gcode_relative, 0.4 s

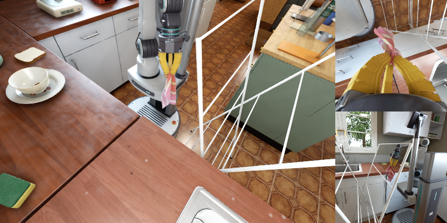R 211 252 1046, 13 22 -97, -5 98 21, 3. Camera 658 516 1458, -53 -29 -80, -59 80 11

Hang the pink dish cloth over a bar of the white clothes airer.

G91 G1 X-53.1 Y70.8 Z-32.7 A13.5 B-1.2 C2.6 S3.2
